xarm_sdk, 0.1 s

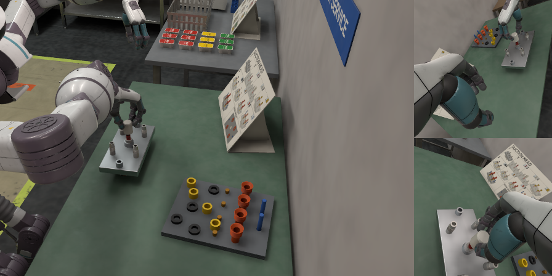R 521 191 170, 1 0 -100, 65 76 0, 24, tips 21 35 153, 34 80 154, 8 79 154. L 452 579 303, 0 0 -100, -71 71 0, 50, tips 21 -23 153, 30 -93 155, 6 -94 154. Base. Camera 888 -952 981, -6 81 -59, 99 12 6
right.set_servo_cartesian([521.2, 191.1, 170.0, 179.9, 0.5, 139.8])
right.set_gripper_position(172)
right.move_thumb(21.0, 35.0, 152.6)
right.move_index(33.6, 79.6, 154.3)
right.move_middle(8.3, 79.4, 153.7)
left.set_servo_cartesian([452.2, 578.6, 303.2, -180.0, 0.2, -135.1])
left.set_gripper_position(356)
left.move_thumb(21.3, -23.0, 153.2)
left.move_index(29.7, -92.8, 154.6)
left.move_middle(6.0, -93.6, 154.3)
base.move(0.0, 0.0, 0.0)

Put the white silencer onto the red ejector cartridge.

right.set_servo_cartesian([521.0, 190.6, 165.8, 179.9, 0.4, 139.8])
right.set_gripper_position(68)
right.move_thumb(24.4, 60.6, 143.6)
right.move_index(31.5, 65.5, 150.0)
right.move_middle(8.0, 66.8, 148.7)
left.set_servo_cartesian([452.4, 578.3, 303.0, -180.0, 0.2, -135.1])
left.set_gripper_position(352)
left.move_thumb(21.3, -23.1, 153.2)
left.move_index(29.7, -92.8, 154.7)
base.move(0.1, -0.1, 0.0)
